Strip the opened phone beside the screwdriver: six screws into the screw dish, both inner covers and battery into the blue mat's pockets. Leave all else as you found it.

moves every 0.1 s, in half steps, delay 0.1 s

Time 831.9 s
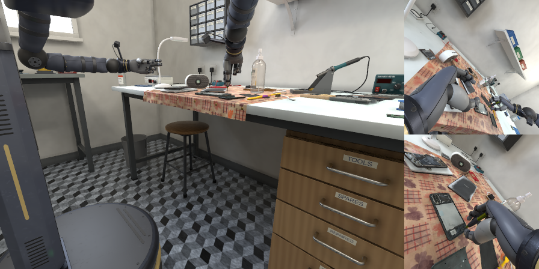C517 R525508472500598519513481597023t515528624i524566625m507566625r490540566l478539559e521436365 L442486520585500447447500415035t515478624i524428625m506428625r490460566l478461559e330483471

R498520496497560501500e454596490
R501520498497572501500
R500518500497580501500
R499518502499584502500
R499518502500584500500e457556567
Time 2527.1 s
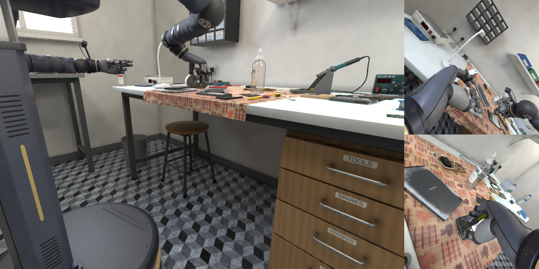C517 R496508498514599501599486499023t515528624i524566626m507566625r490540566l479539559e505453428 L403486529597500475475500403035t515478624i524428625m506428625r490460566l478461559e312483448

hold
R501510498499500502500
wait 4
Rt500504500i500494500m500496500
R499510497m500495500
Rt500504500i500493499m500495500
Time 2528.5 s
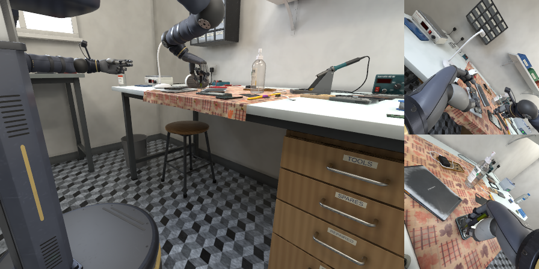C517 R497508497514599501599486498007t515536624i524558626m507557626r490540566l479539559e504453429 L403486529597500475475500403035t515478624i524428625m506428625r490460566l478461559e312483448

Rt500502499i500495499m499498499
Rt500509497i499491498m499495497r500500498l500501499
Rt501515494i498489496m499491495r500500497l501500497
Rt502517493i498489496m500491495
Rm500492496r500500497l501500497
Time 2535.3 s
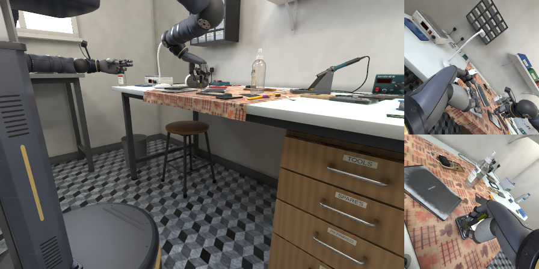C517 R496508497514599501599486498015t515532624i524561626m506563625r490541566l478539559e504453428 L403486529597500475475500403035t515478624i524428625m506428625r490460566l478461559e312483448

Ri500499500m500494500
Rt500503500m500495500
Rt500503500m500497500
Rt500503500m500500499
Rt500504500
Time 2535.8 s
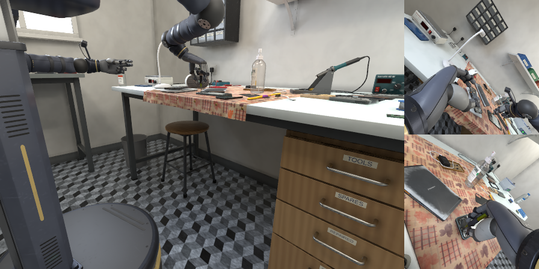C517 R497508497514599501599486498007t515536624i524559626m506557626r490541566l478539559e504453428 L403486529597500475475500403035t515478624i524428625m506428625r490460566l478461559e312483448

Rt500502499i499497499m500497499
Rt501508497i499494498m500493498r500500498l500500499
Rt501515494i498490497m499490496r500500497l501500497
Rt502516494m499490496
Rt501516494i498490497m499491496r500500497l501501497
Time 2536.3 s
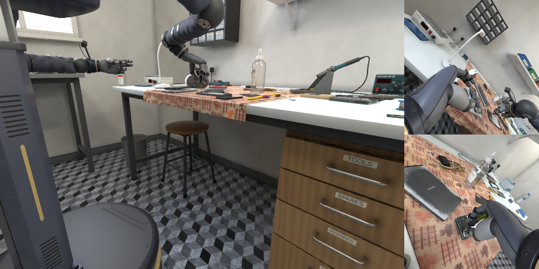C517 R496508497514599501599486498004t515538624i524558625m506555625r490541564l479539558e504453428 L403486529597500475475500403035t515478624i524428625m506428625r490460566l478461559e312483448

R501514498r500500497l501501497
R501516498500498500500
R501516498499492502500r500500497l500500498
R502516497499486502500
R502516497497482501500r500501497l500500498
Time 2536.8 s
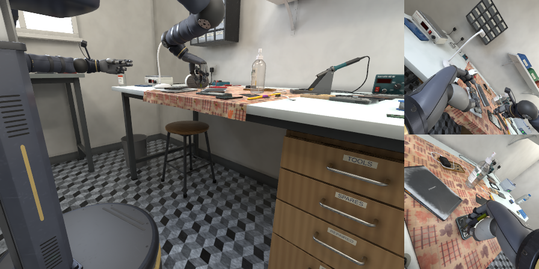C517 R497508497514599502599486500002t515538624i524557626m505554625r490541560l479540554e505453428 L403486529597500475475500403035t515478624i524428625m506428625r490460566l478461559e312483448

R502516497497480501500
R500516496499476502500
R502516494499470502500i498491496m500494497r499501499l500501499
R503516495497466501500
R503516495497464501500
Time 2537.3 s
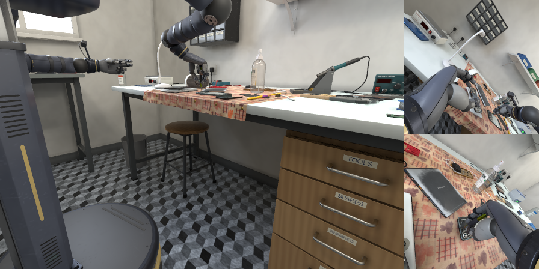C517 R496508497514599505597485521002t516538624i524557626m505553625r490542557l479540552e510452423 L403486529597500475475500403035t515478624i524428625m506428625r490460566l478461559e312483448

R503516495499462502500r500501499l500501499e528482468
R502516497499460502500
R502516497497458501500
R503516495497458501500t498516493m500497498
R503516495499460502500
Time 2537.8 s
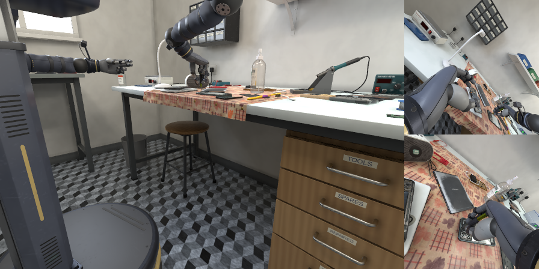C517 R497508497512599509583485554001t517538624i524557625m505552624r490543556l478542551e517447415 L403486529597500475475500403035t515478624i524428625m506428625r490460566l478461559e312483448

R504516498499460502500
R504516498497460501500t497515494
R505516496497460501500e519478470
R505516496499458502500e518476471
R505516496499458502500
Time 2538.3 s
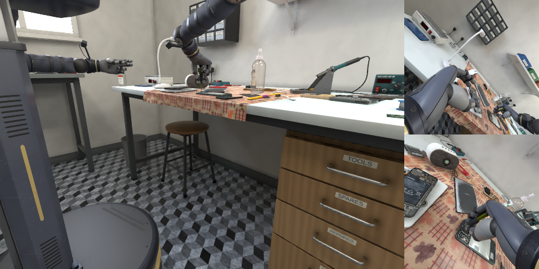C517 R497508497508599513557485581001t517538623i524557625m505552624r490543556l478542551e523441406 L403486529597500475475500403035t515478624i524428625m506428625r490460566l478461559e312483448

R505516496497460501500
R504516498497462501500
R504516498499462502500t496515494m501497499
R505516496499464502500
R504516498497468501500
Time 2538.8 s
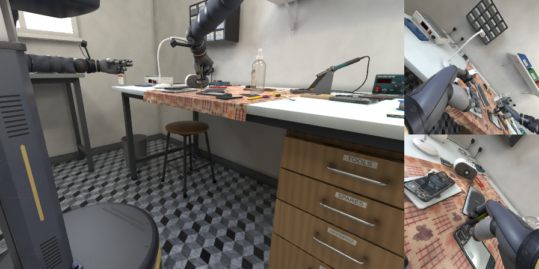C517 R497508496503599514523485596002t517538623i524557625m505553624r490543556l478542551e526435399 L403486529597500475475500403035t515478624i524428625m506428625r490460566l478461559e312483448

R504516498497474501500
R501516498499478502500e504480505
R501516498500480500500
R501516498497484501500
R501516498497490501500
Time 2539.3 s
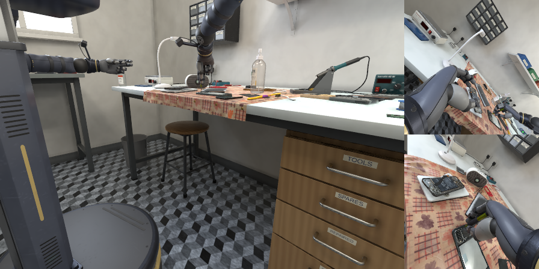C517 R498508496499599515500485599001t514539623i524557625m506553625r490543556l478542551e528429399 L403486529597500475475500403035t515478624i524428625m506428625r490460566l478461559e312483448

hold
Rt501515495i497489496
hold
hold
hold
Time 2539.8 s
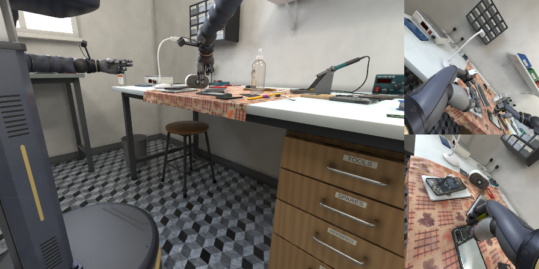C517 R498508496499599515496485599001t513539623i524558625m506553625r490543556l478542551e528427400 L403486529597500475475500403035t515478624i524428625m506428625r490460566l478461559e312483448

R501512498t501508497i499494498m500499499
R500510500497502501500t500500499i500499500m500499500
R497510501497518501500t500498500i500501500m500501500
R496510500499540502500t499497500i500503500m500503500
R497510498500562500500t500497500i500504499m500505500
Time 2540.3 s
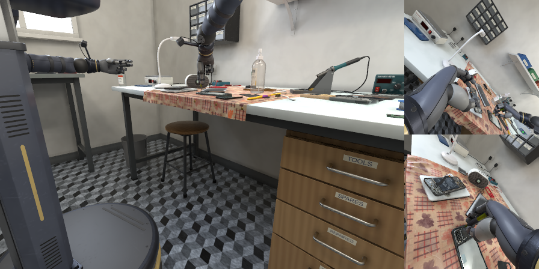C517 R498508497500599514501486599004t514537623i524559626m506552625r490543556l478542551e528429400 L403486529597500475475500403035t515478624i524428625m506428625r490460566l478461559e312483448

R497510498500576500500t500492500i500507499m500512500r500499502l500499501e478556524
R497510501500584500500t501493501i499506500m500513501r500497503l501497503e471550548
R496510502498586499500t501495501i499503501m500508501r500498506l501498505e463552562
R496510502498586499500e455550571
R496510502498586499500t501499500i500499500r500500503l500500502e448546574
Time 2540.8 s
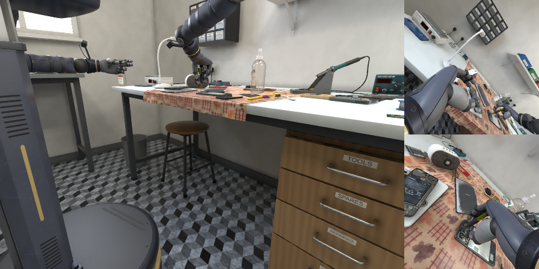C517 R497508497508599512565486575022t514529624i524566625m506566625r490540559l479539554e522443408 L403486529597500476476500403035t515478624i524428625m506428625r490460566l478461559e312483448

R496508502498584499500r500500502l500501503e442542575
R496510502497582501500r500500502e438538570
R498510503497570501500r500500502l500500503e445530555
R497508501498552499500r500500502
R498508499498528499500r500500502
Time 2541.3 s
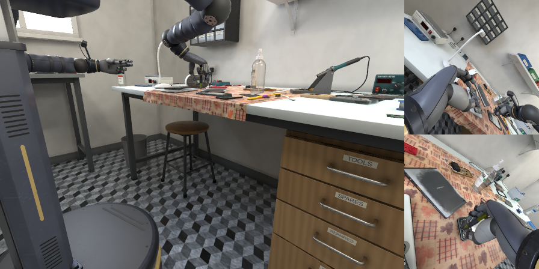C517 R497508498514599503598486510023t515528624i524565625m506566625r490540564l478540558e507452426 L403486529597500476476500403035t515478624i524428625m506428625r490460566l478461559e312483448

Rl501500501
R501510498499502502500
hold
hold
hold
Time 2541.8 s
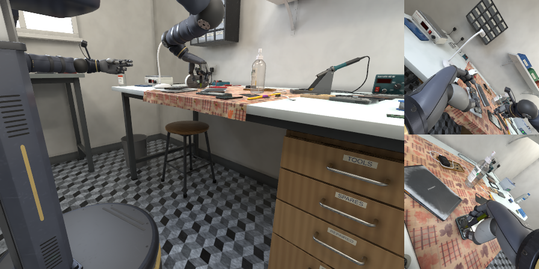C517 R496508498514599501599486498023t515528624i524565625m506566625r490540566l479539560e504454428 L403486529597500475475500403035t515478624i524428625m506428625r490460566l478461559e312483448

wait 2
Rt500504500i500495500m500495500
hold
Rt500504500i500494500m500494500
Rt500503501i500494500m500494500
Rt500503501i500495500m500494500
Rt500504500
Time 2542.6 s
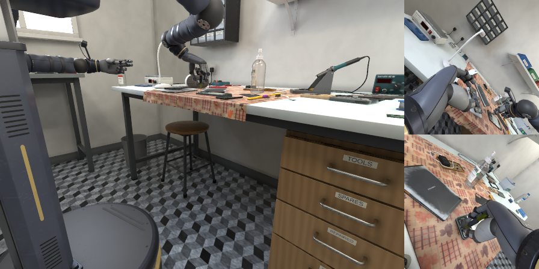C517 R496508498514599501599486498012t515532624i524559626m506559626r490540566l479539560e504454428 L403486529597500475475500403035t515478624i524428625m506428625r490460566l478461559e312483448

Rt500502499m500499499
Rt501507497i499496498m500497498r500500499l500500499
R500508500t501511496i499493497m500495497r500500497l500500497
R502506501t501515495i498491497m500493497
R502504501i498491497r500500497l501500497
R501500503t502515495m499493497r500500497l501501498
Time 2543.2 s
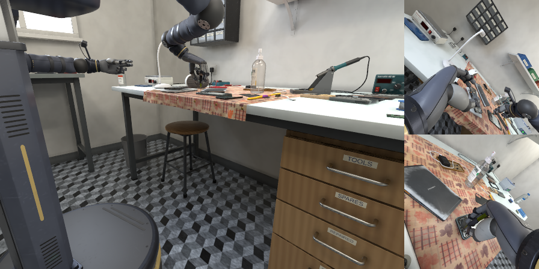C517 R497508498514599501599486498004t515536624i524556625m506555625r490540563l479539557e504454429 L403486529597500475475500403035t515478624i524428625m506428625r490460566l478461559e312483448

R499496502l501501498
R500492500i498491497r500500497l500500498
R502492501t501510497i499494498m500496498l500500498
Rr500501497l500500498
R500498500m500497499l500501498
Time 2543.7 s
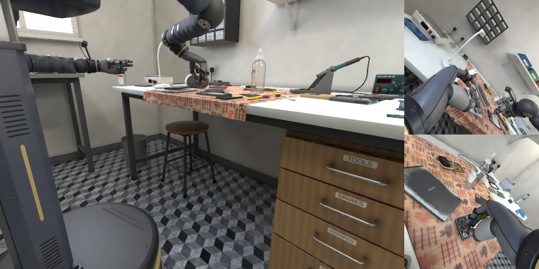C517 R497507498514599500599486498004t515536624i524556626m506554625r490540560l479540554e504453429 L403486529597500475475500403035t515478624i524428625m506428625r490460566l478461559e312483448

Rr500501498l500501498
hold
Rt501509497m500497498r499501499l500501499
hold
Rr500501499
Rr500501499
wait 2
R502500501501492498500
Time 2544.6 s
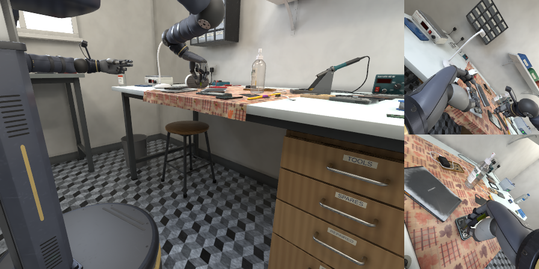C517 R497507498514599500599486498004t515536624i524556626m506555625r490542556l478542551e504453429 L403486529597500475475500403035t515478624i524428625m506428625r490460566l478461559e312483448

R505500503502486497500
R503500502501490498500
hold
hold
hold
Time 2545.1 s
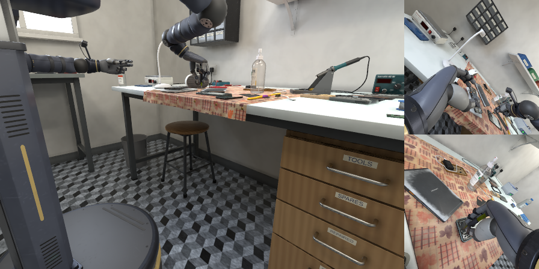C517 R497507498515599502599485505004t515536624i524556626m506555625r490542556l478542551e506453427 L403486529597500475475500403035t515478624i524428625m506428625r490460566l478461559e312483448

hold
hold
R498500499500510500500
R498500499499522497500
R497500498499526497500t502510497i498493497m500497499r500501500
R497500498498524499500
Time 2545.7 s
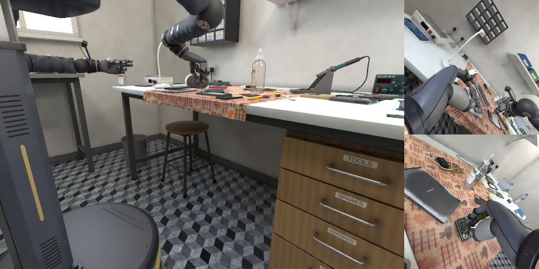C517 R497507498516599500599484494004t515536624i524556626m506555625r490543556l478542551e504454429 L403486529597500475475500403035t515478624i524428625m506428625r490460566l478461559e312483448

R498502499500516500500
R500504500
R500502500500502500500
Rt502511496
hold
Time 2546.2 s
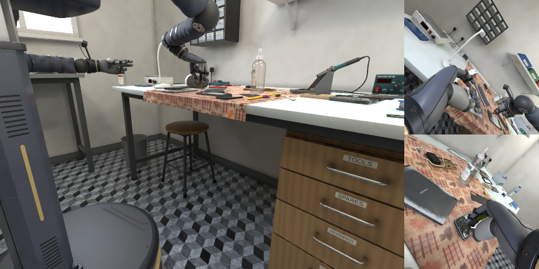C517 R497507498516599498597484484004t515536624i524556625m506555625r490543556l478542551e500455432 L403486529597500475475500403035t515478624i524428625m506428625r490460566l478461559e312483448

Rt502512496i498492497
Rm500496498
Rt501513496
Ri498491497
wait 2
Rt502510497i498493497m500497499
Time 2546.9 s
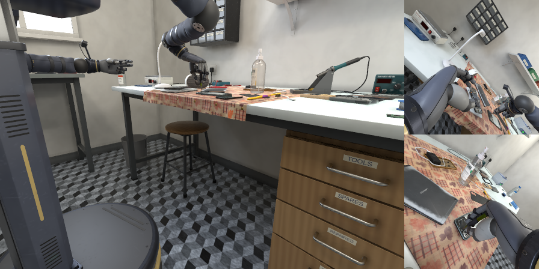C517 R497507498516599498597484484004t515536624i524555626m506555625r490543556l478542551e500455432 L403486529597500475475500403035t515478624i524428625m506428625r490460566l478461559e312483448

Rt502509497m500498499
Rt501508497i498494497
R499500497i498494498
Rt501509497i498493498
Rt502511496i498492497m500497498
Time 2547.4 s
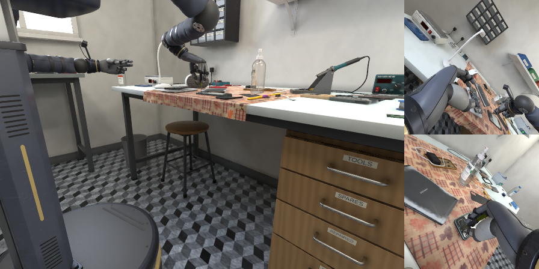C517 R497507498516599498597484484005t515536624i524556625m506555625r490543556l478542551e501455431 L403486529597500475475500403035t515478624i524428625m506428625r490460566l478461559e312483448

hold
R500504500t502512497
Rt502512496
R500502500m499497499
hold
hold
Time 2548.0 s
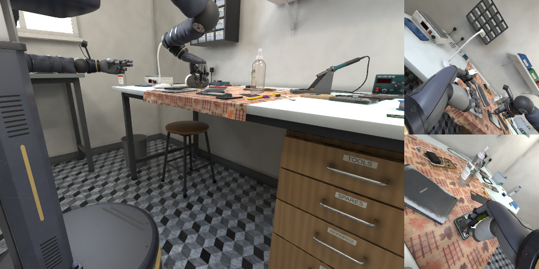C517 R497508498516599498597484484004t515536624i524556625m506555625r490543556l478542551e500455431 L403486529597500475475500403035t515478624i524428625m506428625r490460566l478461559e312483448

hold
Rt501513496i498491497
hold
Ri498491496m500496498
hold
hold
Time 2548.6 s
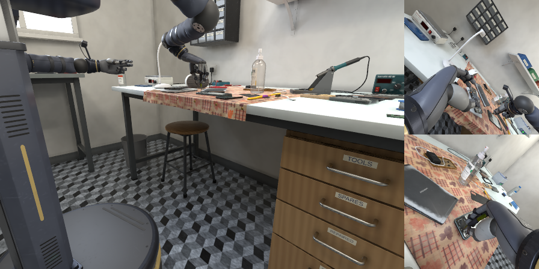C517 R497508498516599498597484484004t515536624i524555625m506555625r490543556l478542551e500455431 L403486529597500475475500403035t515478624i524428625m506428625r490460566l478461559e312483448

R501498498e505492503
R500494500t502514495
Ri498490496
hold
R500498500
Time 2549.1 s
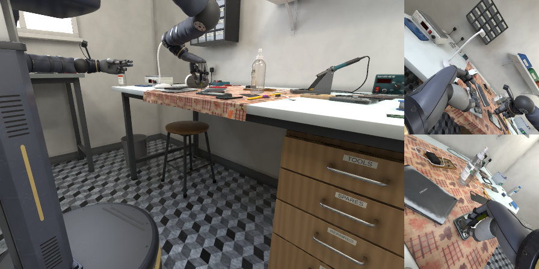C517 R497507498516599498597484484003t515537624i524555625m506555625r490543556l478542551e501454432 L403486529597500475475500403035t515478624i524428625m506428625r490460566l478461559e312483448

hold
R500504500
R500506500
R500504500
hold
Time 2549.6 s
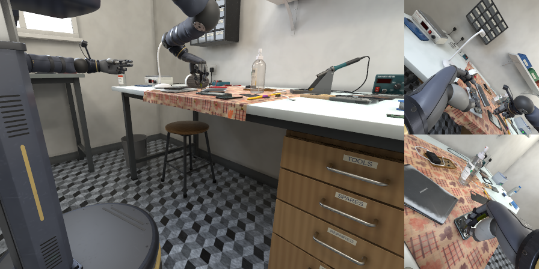C517 R497508498516599498597484484003t515537624i525555625m506555625r490543556l478542551e501455432 L403486529597500475475500403035t515478624i524428625m506428625r490460566l478461559e312483448

hold
hold
hold
hold
R501504498
R501506498
Rt503515495i497490496
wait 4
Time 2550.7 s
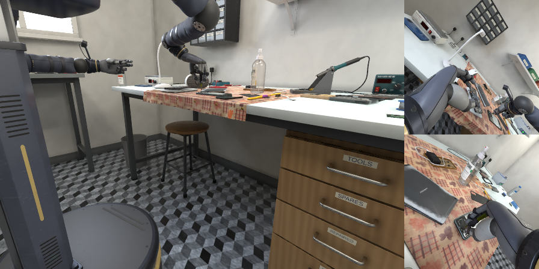C517 R497508498516599499597484484003t515537624i524555625m506555625r490543556l478542551e501455432 L403486529597500475475500403035t515478624i524428625m506428625r490460566l478461559e312483448

hold
Rt501508498i498495498m500498499
Rt499500500i500499500m500499500
Rt500499500i500502500m500502500
Rt500497500i500503500m500503500
Rt500497500i500504500m500504500
Rt500493500i500508500m500509500r500499502l500499501
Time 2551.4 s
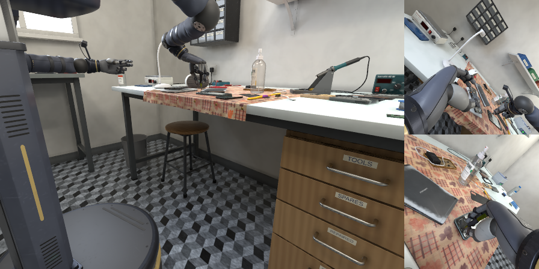C517 R497508498516599499597484484009t515534624i524558625m506557625r490543556l478542551e501455432 L403486529597500475475500403035t515478624i524428625m506428625r490460566l478461559e312483448

Rr500500504l501498505
Ri499505500r500499504l500499503
Rl501498503
Rr500497504l501498503
R498508499499492502500r500498504
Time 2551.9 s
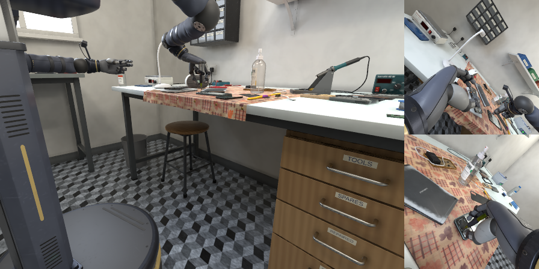C517 R497508498516599499597484484023t515528624i524566625m506565625r490542560l479540555e501455432 L403486529597500475475500403035t515478624i524428625m506428625r490460566l478461559e312483448

R499510497501476503500r500499504l500500502
R501510498501474503500r500500502l500500501
Rr500500502l500500501
Rl500500501
hold
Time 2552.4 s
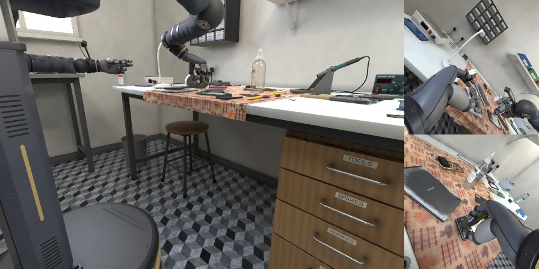C517 R497508498515599501599485497023t515528624i524566625m506565625r490540565l479538558e504454429 L403486529597500475475500403035t515478624i524428625m506428625r490460566l478461559e312483448

Rl500501501
hold
hold
hold
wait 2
R500510496
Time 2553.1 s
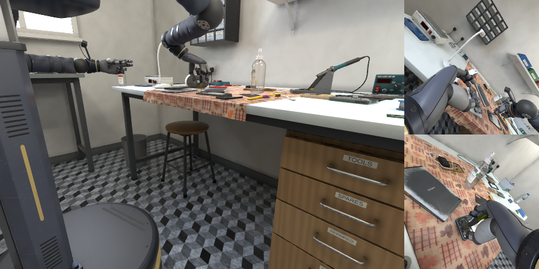C517 R497508498515599501599485497023t515527624i524566625m506565625r490540566l478539560e504454429 L403486529597500475475500403035t515478624i524428625m506428625r490460566l478461559e312483448

Rt500504500i500496500m500497500
Rt500505500i500495500m500496500
Ri500495500
Rt500504500i500495500m500496500
Rt500504500i500495500m500496500
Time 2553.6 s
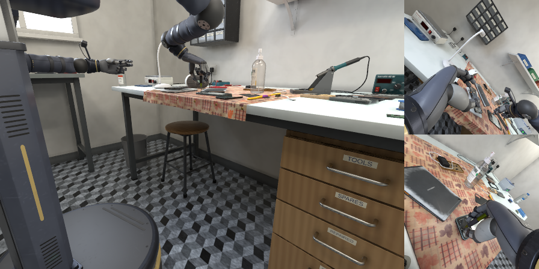C517 R497508497515599501599485497014t515532624i524561625m506562625r490540566l478539560e504454428 L403486529597500475475500403035t515478624i524428625m506428625r490460566l478461559e312483448

Rt500504500i500495500m500496500
Rt500504500i500499499m500496500
Rt501503499i499497499m500499500
Rt501510496i499494497m500497498r500500498l501500498
Rt502516494i498490497m500494497r500500497
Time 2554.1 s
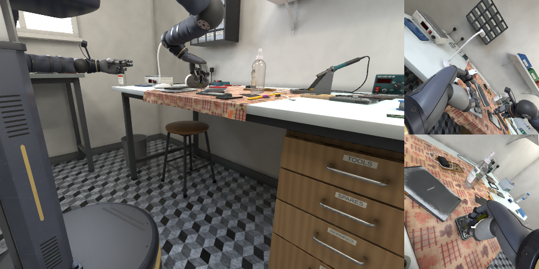C517 R497508497515599501599485497006t515536624i524558626m506557625r490540566l478539560e504454428 L403486529597500475475500403035t515478624i524428625m506428625r490460566l478461559e312483448

Rm500494497l501500497
R501512498t502516494i498490496r500500497
R501514498499498502500i498489496m500494497r500500497l501500498
R501514498499494502500r500500497l500500498
R501514498497490501500r500500497l500500498
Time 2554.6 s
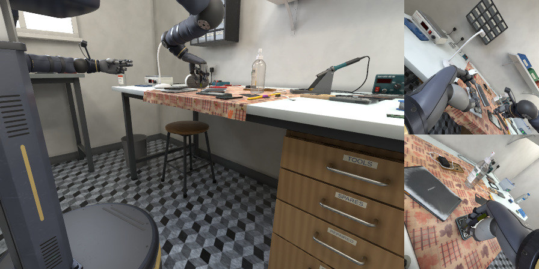C517 R497508498515599502599485498003t514538623i524556625m506555624r490540561l479539556e504454428 L403486529597500475475500403035t515478624i524428625m506428625r490460566l478461559e312483448

R501514498497484501500
R502514497499480502500t503516494r500501497l500501498
R502514497499476502500
R500514496499472502500
R502514494499468502500r499501499l500501498e523488475
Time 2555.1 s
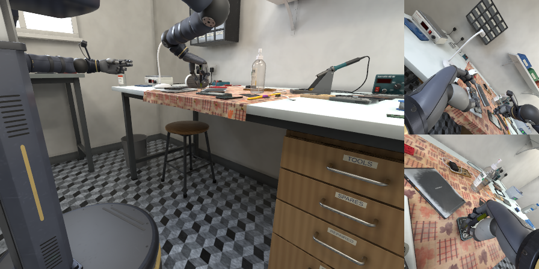C517 R497508497515599504598485516003t514538624i524556625m506555624r491541558l479540553e508453425 L403486529597500475475500403035t515478624i524428625m506428625r490460566l478461559e312483448

R500514496497466501500e526484474
R502514497497462501500
R503514495499460502500r500501499l500501499
R503514495499460502500
R503514495497460501500
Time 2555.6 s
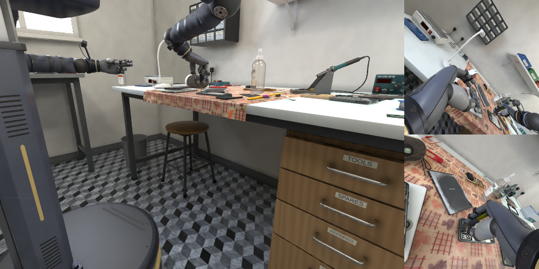C517 R497508497513599509587485548003t515538624i524556625m506555624r490542556l478542551e515449417 L403486529597500475475500403035t515478624i524428625m506428625r490460566l478461559e312483448

R502514497497460501500
R503514495499460502500e523478465
R503514495499460502500e522476466
R503514495500460500500e519480467
R503514495498460499500
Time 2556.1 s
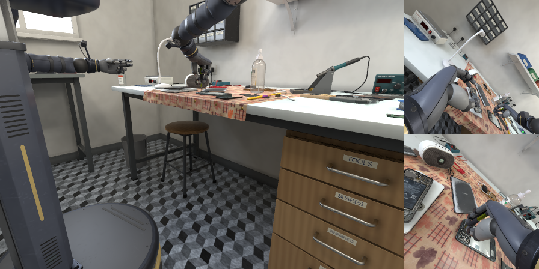C517 R497508497509599513563485576003t515538624i524556625m506555624r490542556l478542551e521443408 L403486529597500475475500403035t515478624i524428625m506428625r490460566l478461559e312483448

R502514497497458501500
R502514497497460501500
R503514495499460502500
R505514496499462502500
R504514498497464501500
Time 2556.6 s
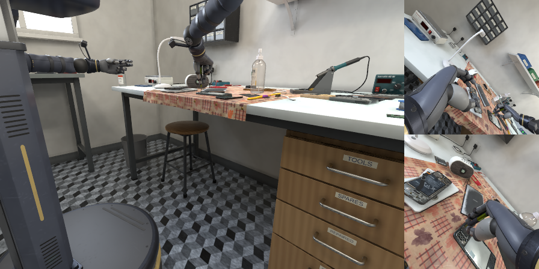C517 R497508497504599515530484594003t515538624i524556625m506555624r490542556l478542551e525437400 L403486529597500475475500403035t515478624i524428625m506428625r490460566l478461559e312483448

R504514498497466501500
R502514497497470501500
R505514496499476502500t504517494m499495498r500501500e505478503
R505514496499480502500
R502514497497482501500
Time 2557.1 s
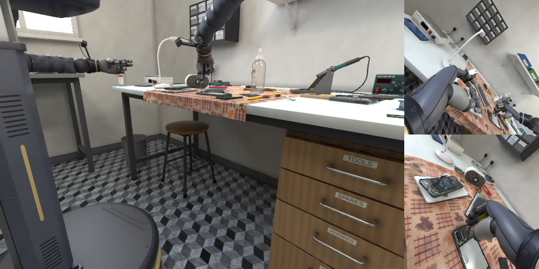C517 R498508497499599516503484599003t515538624i524556625m506555624r490543556l478542551e528430399 L403486529597500475475500403035t515478624i524428625m506428625r490460566l478461559e312483448

R502514497498486499500
hold
hold
R501514498497500501500
Ri497489496m500498499
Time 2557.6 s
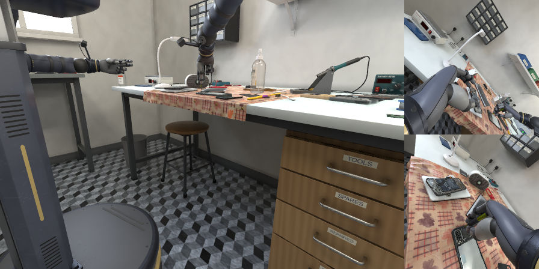C517 R498508496499599516495484599002t515538624i525557626m505554623r490543556l478542551e528427400 L403486529597500475475500403035t515478624i524428625m506428625r490460566l478461559e312483448

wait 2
Rt502508497i498494498m500499499
Rt500499500i500499500m500499500
Rt500498500i500501500m500501500
Rt500498500i500503500m500503500
Rt500497500i500504500m500505500
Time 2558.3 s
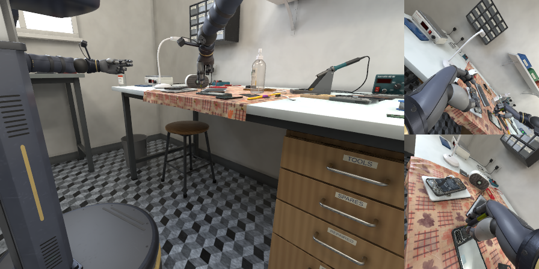C517 R498508497498599515495485599005t515536624i525558626m505554624r490543556l478542551e528427400 L403486529597500475475500403035t515478624i524428625m506428625r490460566l478461559e312483448

Rt500493500i500508499m500509501r500499502l500499501
Rm500509501r500498504l501497503
Rm501506501r500499503l500499504
Ri499501501r500499506l500499503
Rt501499501r500499505l501499506
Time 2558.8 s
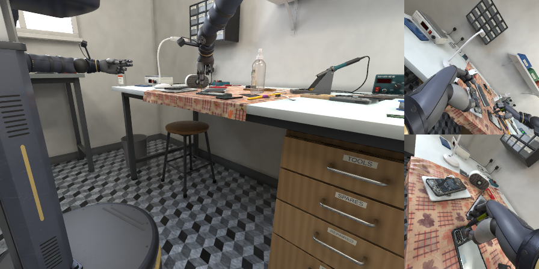C517 R498508497498599515495484599021t514529624i525566625m506565625r490541559l478540553e528427400 L403486529597500475475500403035t515478624i524428625m506428625r490460566l478461559e312483448

Ri499499500r500499505
R502512497r500500502
R501512498497510501500r500500502
R499510497497530501500
R498510496497550501500
